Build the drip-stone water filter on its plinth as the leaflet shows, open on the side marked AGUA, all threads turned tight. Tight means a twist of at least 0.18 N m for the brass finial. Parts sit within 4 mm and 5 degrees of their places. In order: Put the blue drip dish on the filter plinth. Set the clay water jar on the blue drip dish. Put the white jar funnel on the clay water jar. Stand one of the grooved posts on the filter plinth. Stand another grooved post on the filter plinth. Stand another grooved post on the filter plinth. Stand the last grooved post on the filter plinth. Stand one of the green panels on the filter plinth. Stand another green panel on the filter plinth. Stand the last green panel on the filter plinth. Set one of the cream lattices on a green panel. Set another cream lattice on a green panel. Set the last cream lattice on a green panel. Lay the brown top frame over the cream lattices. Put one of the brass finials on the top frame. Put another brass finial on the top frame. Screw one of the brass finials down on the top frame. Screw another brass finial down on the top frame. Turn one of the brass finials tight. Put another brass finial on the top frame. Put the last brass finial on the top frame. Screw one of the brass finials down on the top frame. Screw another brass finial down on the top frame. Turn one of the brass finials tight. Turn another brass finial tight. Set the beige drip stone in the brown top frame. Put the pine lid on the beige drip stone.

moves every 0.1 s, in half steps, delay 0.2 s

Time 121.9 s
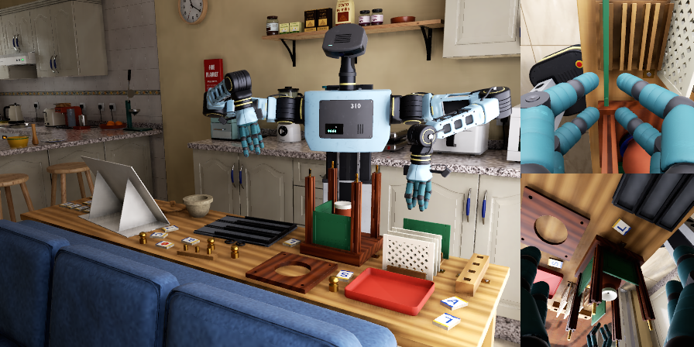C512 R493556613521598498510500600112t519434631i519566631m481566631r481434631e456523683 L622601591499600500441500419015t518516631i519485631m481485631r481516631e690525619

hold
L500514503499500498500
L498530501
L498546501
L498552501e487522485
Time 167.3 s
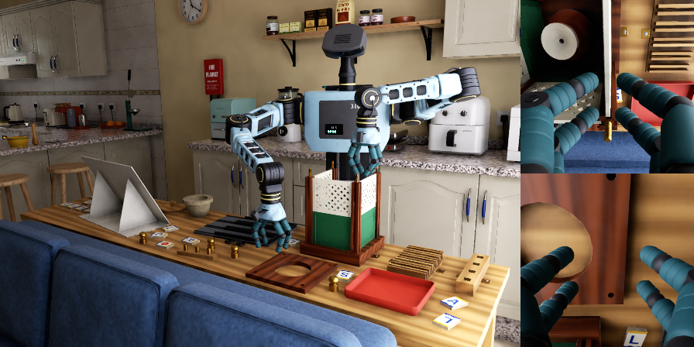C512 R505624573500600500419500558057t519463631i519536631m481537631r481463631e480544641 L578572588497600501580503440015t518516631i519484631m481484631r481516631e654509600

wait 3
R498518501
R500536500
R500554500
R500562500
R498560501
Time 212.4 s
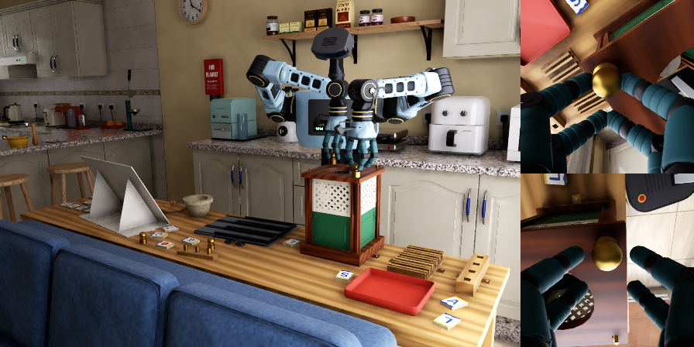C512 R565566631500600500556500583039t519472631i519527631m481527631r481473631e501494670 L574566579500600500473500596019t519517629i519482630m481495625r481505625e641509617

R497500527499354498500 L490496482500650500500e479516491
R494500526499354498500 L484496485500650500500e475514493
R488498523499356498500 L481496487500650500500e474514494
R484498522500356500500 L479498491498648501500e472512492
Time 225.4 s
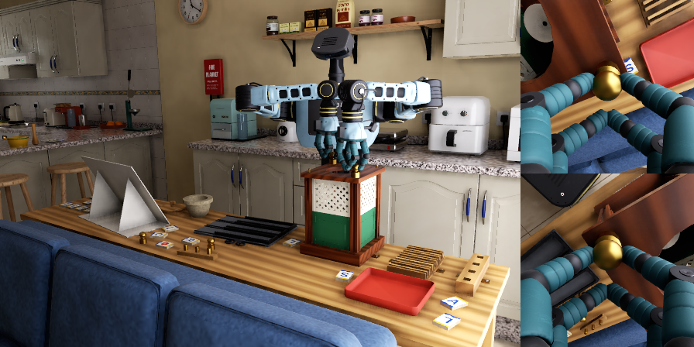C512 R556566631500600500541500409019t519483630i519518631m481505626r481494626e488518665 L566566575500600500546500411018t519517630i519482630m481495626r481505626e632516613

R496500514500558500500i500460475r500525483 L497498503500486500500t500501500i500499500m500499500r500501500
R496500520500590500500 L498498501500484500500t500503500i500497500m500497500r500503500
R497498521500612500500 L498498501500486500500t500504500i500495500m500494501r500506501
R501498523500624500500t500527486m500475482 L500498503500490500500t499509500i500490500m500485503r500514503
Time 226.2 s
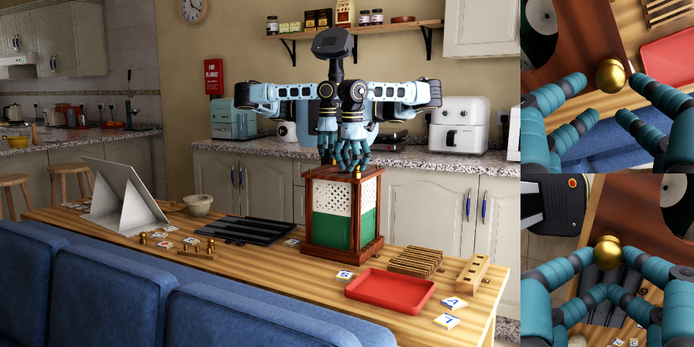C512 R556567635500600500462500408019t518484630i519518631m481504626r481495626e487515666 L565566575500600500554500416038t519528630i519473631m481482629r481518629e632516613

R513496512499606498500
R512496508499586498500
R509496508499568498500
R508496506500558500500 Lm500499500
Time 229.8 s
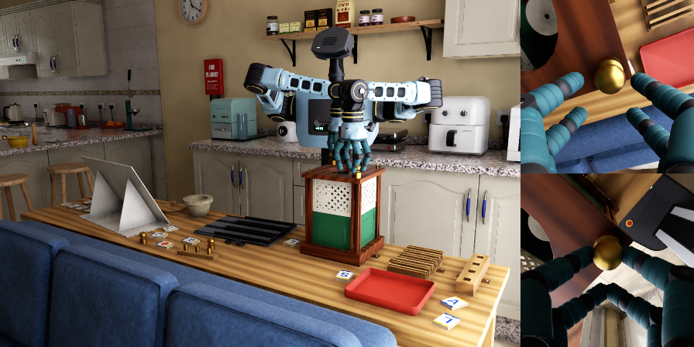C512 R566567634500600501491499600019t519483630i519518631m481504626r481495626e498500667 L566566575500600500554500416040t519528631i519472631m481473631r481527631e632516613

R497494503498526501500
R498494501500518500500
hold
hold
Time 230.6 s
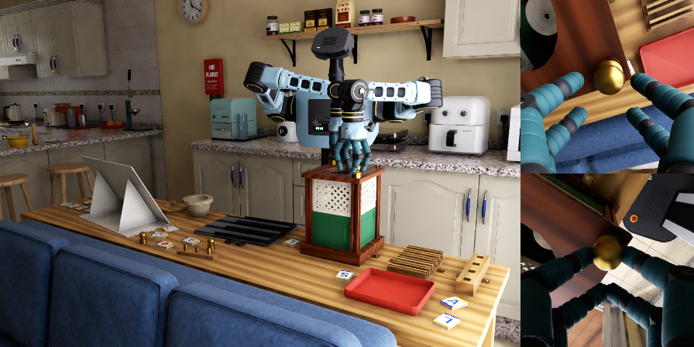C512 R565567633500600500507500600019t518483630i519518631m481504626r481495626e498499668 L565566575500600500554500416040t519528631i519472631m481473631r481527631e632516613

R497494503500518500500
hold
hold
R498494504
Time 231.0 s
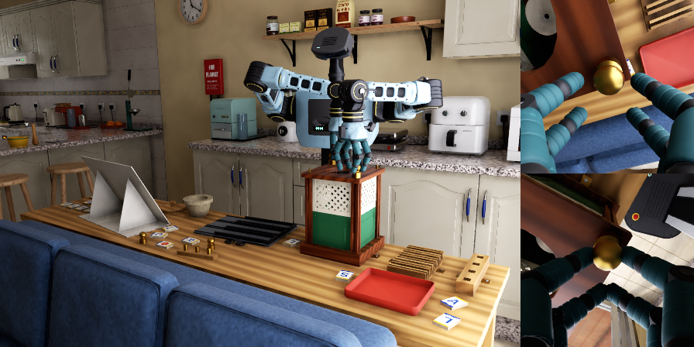C512 R565567633501600500515500599019t518483630i519518631m481504626r481495626e498499668 L566566575500600500554500416040t519528631i519472631m481473631r481527631e632516613

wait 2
R498494504498506501500
R498494504498510501500
R498494504498514501500
R497494503500514503500
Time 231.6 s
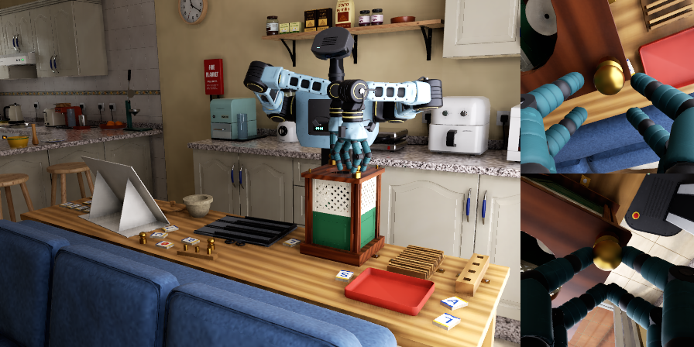C512 R565567632501600500517500599019t518483630i519518631m481504626r481495626e498498668 L565566575500600500554500416040t519528631i519472631m481473631r481527631e632516613

Ri499460474
R498494504i499460474
R498494504500504500500i499460474
Ri499460474
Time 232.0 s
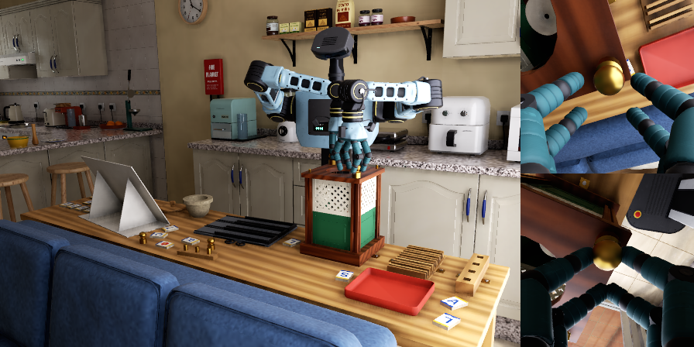C512 R565567632500600500523500597019t518483630i519518631m481504626r481495626e499498668 L566566575500600500554500416040t519528631i519472631m481473631r481527631e632516613

Ri499460474
Ri498460474
R500494506498500501500t501514495i499477490m500486493r500514493
R500492506500496503500t501500500i500501500m500499500r500499500
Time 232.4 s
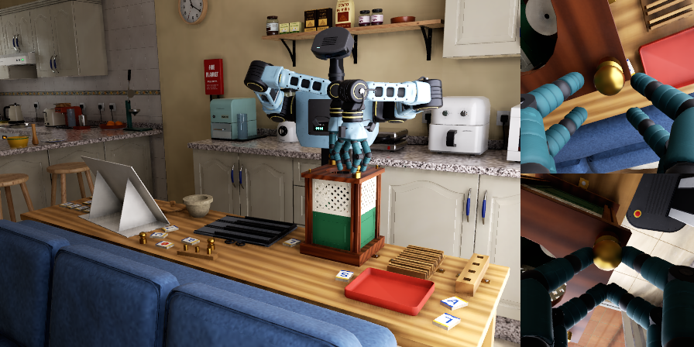C512 R565567632500600500524500597019t518483630i519518631m481504626r481495626e499498668 L565566575500600500554500416040t519528631i519472631m481473631r481527631e632516613

R499490508501494502500t500498500i500502500m500502500r500498500
R498492507501492502500t500497500i500504500m500504500r500496500
R498494507500490500500t500492500i500508500m500514502r500489502 L498484504
Rt500492499m500516503r500486503 L498460504
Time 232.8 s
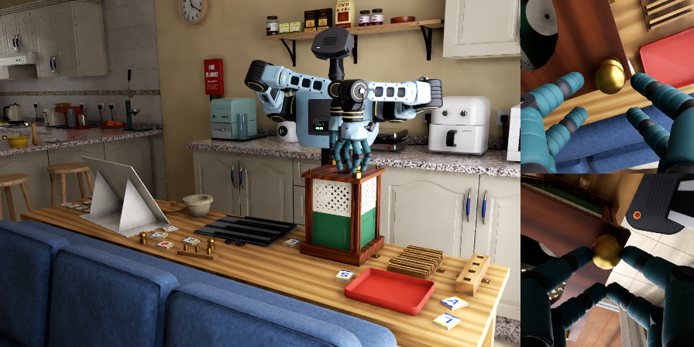C512 R565566632500600500521500598025t518479631i519520631m481506627r481492627e499498668 L566566575500600500554500416040t519528631i519472631m481473631r481527631e632516613

R500486503500494500500t500495500i500504500m500515503r500486503 L493430504t500499500i500501500
R500460503500498500500t500499500m500510502r500490502 L481406509
R493432501499508498500 L463412516500496500500
R483408499498524494500m500503501r500496501 L442444524500488500500
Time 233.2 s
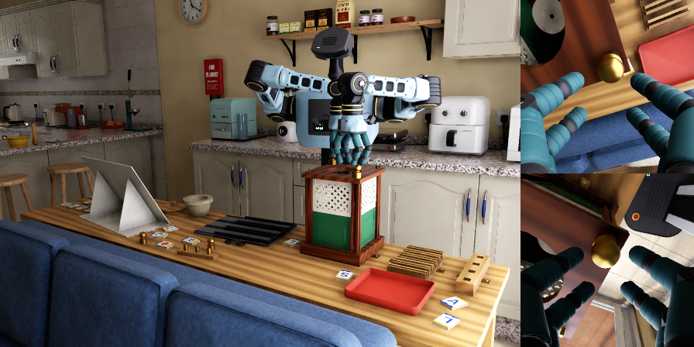C512 R565565633500600500517500599039t518472631i519527631m481522630r481478630e499498668 L565559575500600500554500416039t519527631i519472631m481473631r481527631e631515614

R461418491496536490500 L437478525500466500500e438484508
R435452480496542490500m500501500 L450498519500436500500e456490507
R414496471495546488500m500501500 L472504511499410498500e474492507
R406534465495548488500 L487504506500394500500e487496503
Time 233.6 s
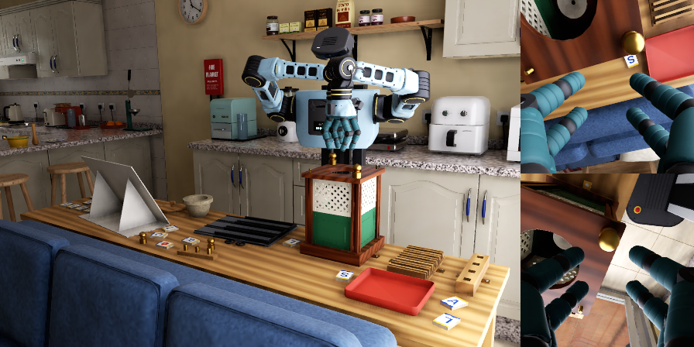C512 R562551632503600498530501595038t518472631i519527631m481526631r481473631e496494672 L556550578500600500564500423038t519527631i519473631m481473631r481527631e623510615

R405558466494548490500 L491504505500390500500e490496504
R407570469494548490500 L491502505500390500500e488494505
R409574471492548491500 L492502507500390500500
R409576471492550491500 L492504507500388500500
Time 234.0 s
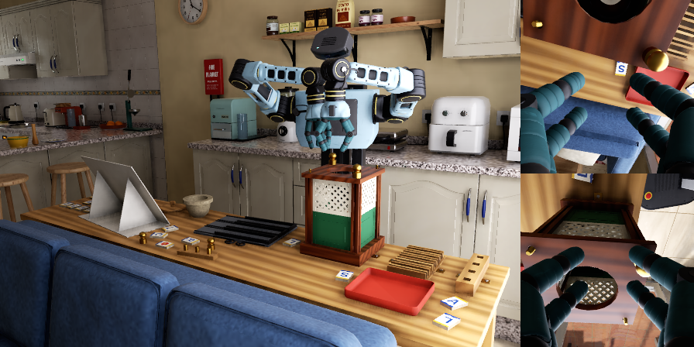C512 R548555626509599495552500585038t518472631i519527631m481527631r481473631e484496677 L554551579500600500593500464038t519527631i519473631m481473631r481527631e620509616

R409576471491550492500 L492504507500388500500
R410578469491550492500 L494504505500388500500e490494504
R410576469489550494500 L494504505500390500500e491492505
R410576469488548495500 L494504505498390501500e490492504
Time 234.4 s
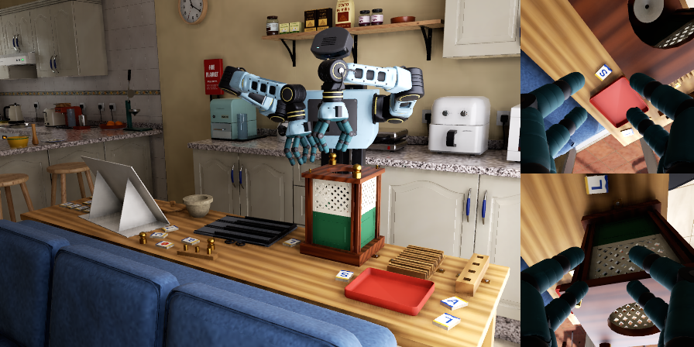C512 R531570620512598487576499565038t518472631i519527631m481527631r481473631e474502682 L552552579500600500594500535038t519527631i519473631m481473631r481527631e618508616

R410576469486548496500e475526517 L492506507500390500500e488496505
R410576469487548498500 L494504505500390500500e487496503
R412576468487550498500 L494504505500390500500e487496503
R412576468487550498500 L495504504500388500500e490496504
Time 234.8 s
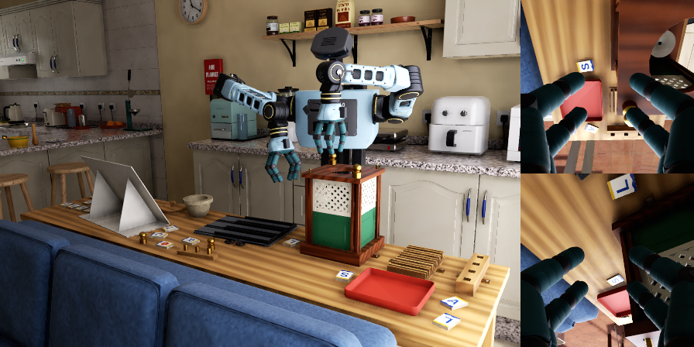C512 R516583614511597477591500541038t518472631i519527631m481527631r481473631e468507686 L550553580500600500554500584038t519527631i519473631m481473631r481527631e617507617

R412576468486550499500e483544502 L494506505500388500500
R412576468486550499500e483554499 L494506505500388500500
R413576470484550500500e483564499 L493504504498390501500
R412576468486550502500e488570495 L494504505500390500500
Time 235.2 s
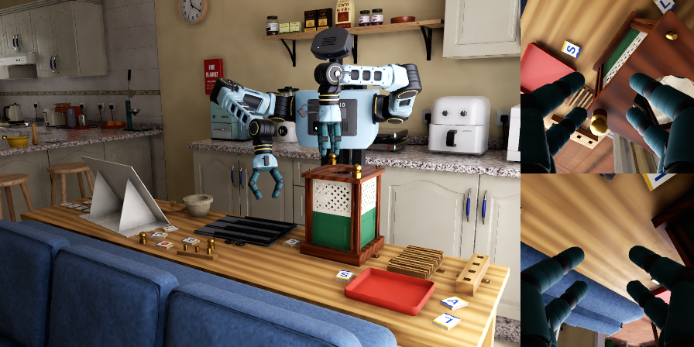C512 R503594608506595470599499517038t518472631i519527631m481527631r481473631e465512687 L549554580500600501500499600038t519527631i519473631m481473631r481527631e616506618

R412574468484550503500e493564492 L494504505500394500500
R413576467485550505500e498570491 L495504504500400500500
R419570470485546505500 L495504504500412500500
R428562472488540505500 L498504504500422500500
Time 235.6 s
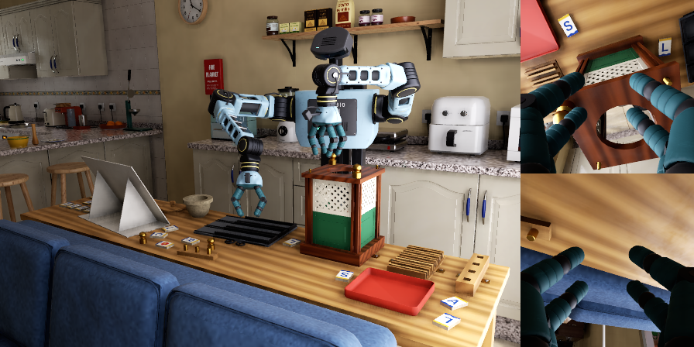C512 R486609602494592462599499484038t518472631i519527631m481527631r481473631e462523687 L548555581500600501435499576038t519527631i519473631m481473631r481527631e615504618

R448546479491530505500 L498502504500440500500
R471524488494518502500 L501500504500464500500
R490508495
L503498503
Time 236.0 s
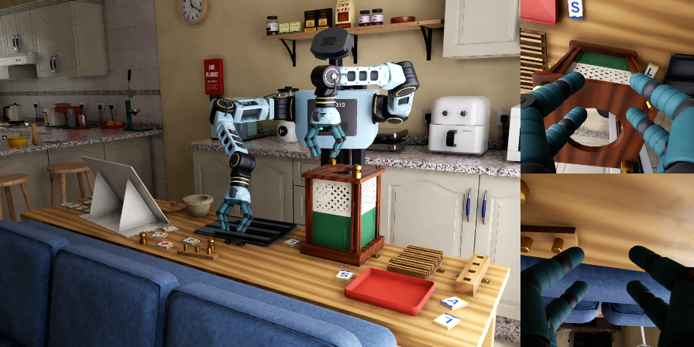C512 R474619597484590459593500463038t518472631i519527631m481527631r481473631e463532685 L547556581500600501409500542038t519527631i519473631m481473631r481527631e614504619

hold
hold
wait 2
R503498500 L504502502
R504498499 L506504500
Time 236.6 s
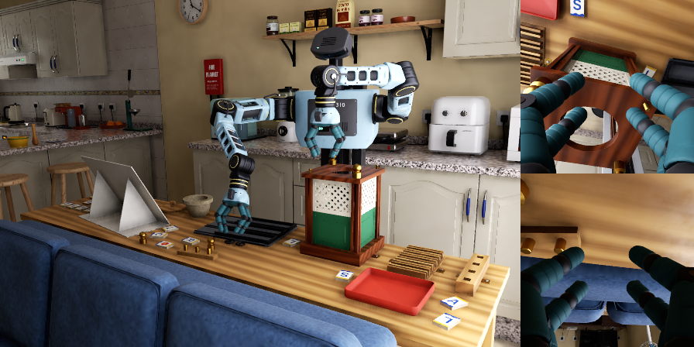C512 R473620597483589458592499461038t518472631i519527631m481527631r481473631e464533684 L547555581500600501408500538038t519527631i519473631m481473631r481527631e614504619

R504498499
hold
hold
hold
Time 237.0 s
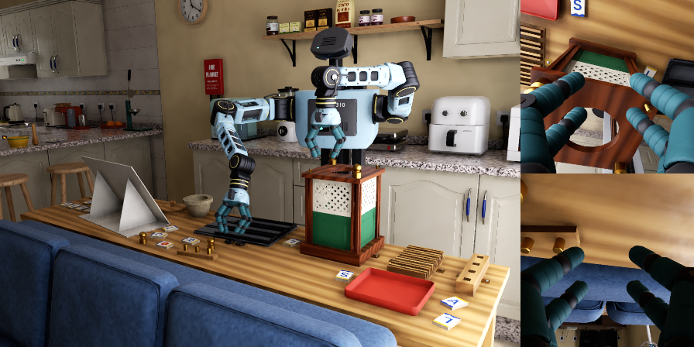C512 R473620596483589458592500461038t518472631i519527631m481527631r481473631e464533684 L547556581500600501408500538038t519527631i519473631m481473631r481527631e614504619

hold
B502493496
B506481488
B511468480
L485500505499500498500 B515457473
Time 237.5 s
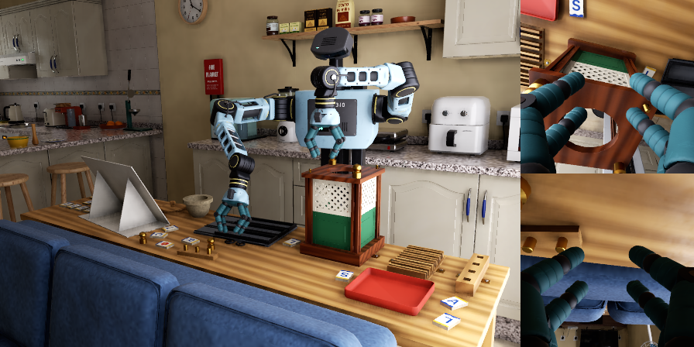C512 R472619597482589459592500461038t518472631i519527631m481527631r481473631e463533684 L545556581499600501408499539038t519527631i519473631m481473631r481527631e613504619

B517449468
R497500503 B519443465
B519441463
B519442464
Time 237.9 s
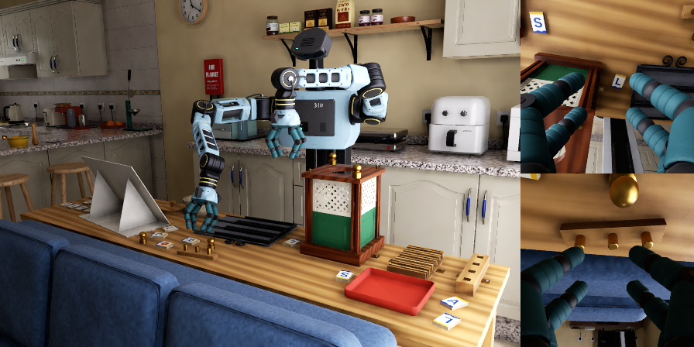C512 R440620608479589460588500453038t518472631i519527631m481527631r481473631e443533694 L512556586500600501411500546038t519527631i519473631m481473631r481527631e587504618

B517447467
B515454472
B512465478
B508477485
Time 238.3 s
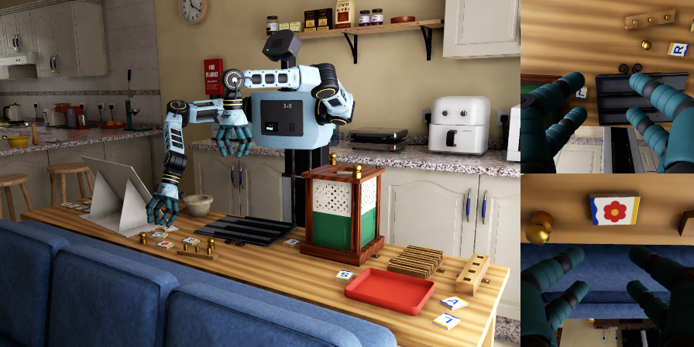C512 R405620626476589462583499444038t518472631i519527631m481527631r481473631e416533711 L474556596500600500417500555038t519527631i519473631m481473631r481527631e552504620

hold
hold
hold
hold
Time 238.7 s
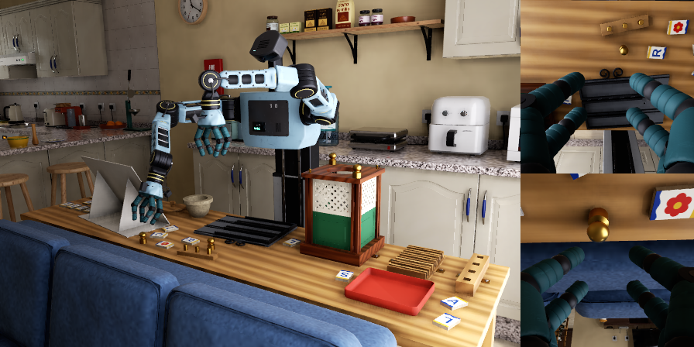C512 R393620633474589463581499442038t518472631i519527631m481527631r481473631e404533720 L461556601500600500419500558038t519527631i519473631m481473631r481527631e536504622

hold
hold
hold
hold
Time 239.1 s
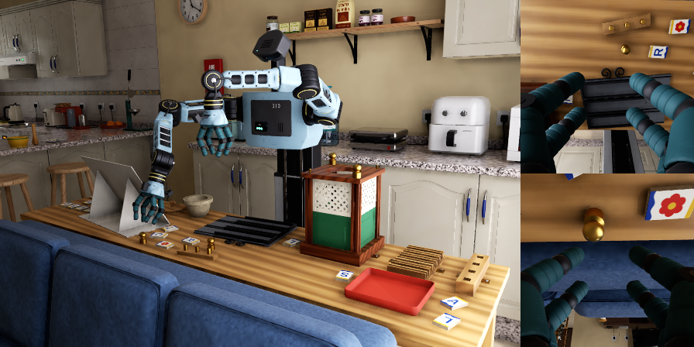C512 R394620632474589463581500441038t518472631i519527631m481527631r481473631e405533719 L463556600500600500419500558038t519527631i519473631m481473631r481527631e536504622

hold
R488498505513500491500 L502522509
R474498509525500483500 L497550515
R477498510525500483500 L495584525
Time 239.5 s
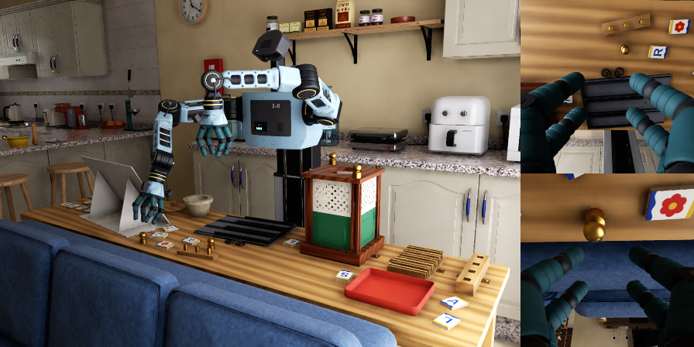C512 R394620632474589463581500441038t518472631i519527631m481527631r481473631e405533720 L462556600500600500419500558038t519527631i519473631m481473631r481527631e536504622

L495606528
L495618534e491540489
L496620535e488542492
R501498502500500500500 L496622538e482544494
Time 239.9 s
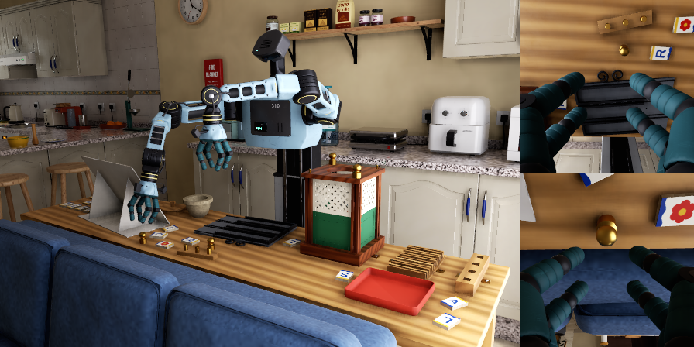C512 R391620633482595475581500442038t518472631i519527631m481527631r481473631e406534717 L461570604500600500419500558038t519527631i519473631m481473631r481527631e536508620

R501498502 L496624538e480550496
L495624536e473554499
L493624535
L495624536
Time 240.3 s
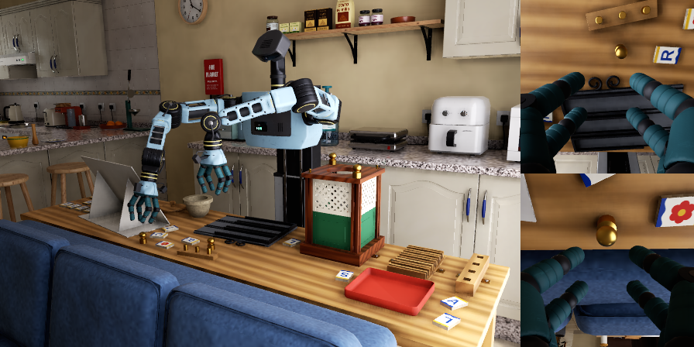C512 R391620634482595475581500442038t518472631i519527631m481527631r481473631e406534716 L460588609500600500419500558038t519527631i519473631m481473631r481527631e534515619

L496620535
L496604530
L497582524498502501500
L499550517
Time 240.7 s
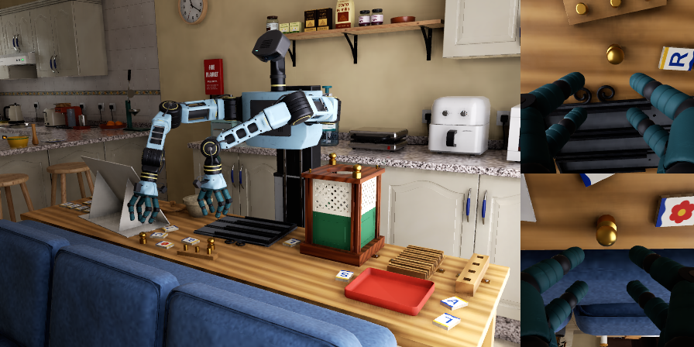C512 R391620634482595475581500442038t518472631i519527631m481527631r481473631e406534716 L458612616501600501419500558038t519527631i519473631m481473631r481527631e529525620

hold
L503506503
Le496498501
hold
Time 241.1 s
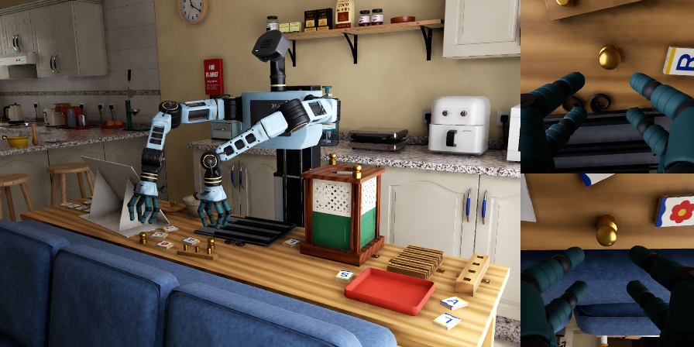C512 R391620634482595475581500442038t518472631i519527631m481527631r481473631e406534716 L458621618500600500419500559038t519527631i519473631m481473631r481527631e526531621

hold
hold
hold
R500514497 L500516503
R496532493 L497534503
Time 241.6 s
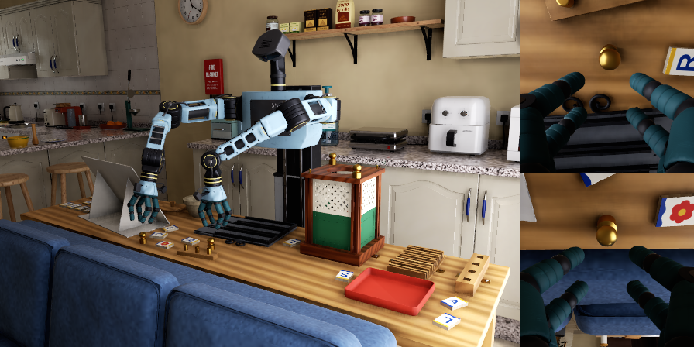C512 R391620634482595475581500442038t518472631i519527631m481527631r481473631e406534716 L458621618500600500419500559038t519527631i519473631m481473631r481527631e526530621

R492548488 L497552503500498500500
R491554487 L500560500
R492554488 L502558499
R494546490 L503550500
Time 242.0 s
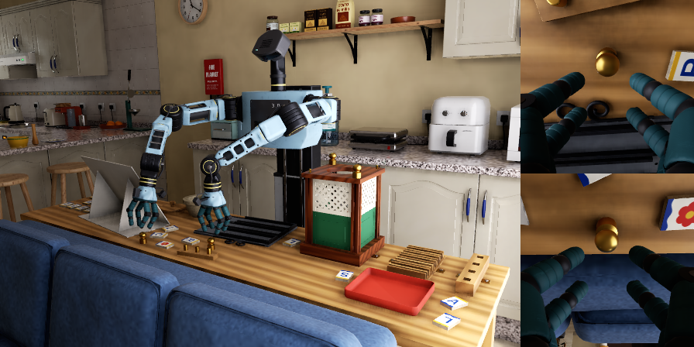C512 R389625632482595475581500442038t518472631i519527631m481527631r481473631e407537714 L457626618500600500419500558038t519527631i519473631m481473631r481527631e525534622

R498530494 L501532502
hold
hold
Rt500506500i500494500m500494500r500506500 Lt500494500i500506500m500506500r500494500
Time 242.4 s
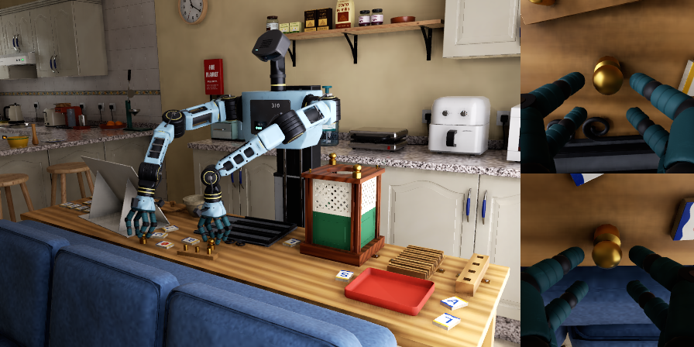C512 R388633630482595475581500442038t518472631i519527631m481527631r481473631e411543710 L457634618500600500419500558038t519527631i519473631m481473631r481527631e523540624

R501498502t500512500i500488500m500488500r500512500 Lt500488500i500512500m500512500r500488500
Rt500512500i500488500m500488500r500512500 L503500500t500488500i500513500m500512500r500488500
Rt500503499i500495499m500495499r500505499 Lt500498499i500505499m500504499r500496499
Rt500511494i500480491m500483492r500517492 Lt500490496i500517493m500515494r500485494
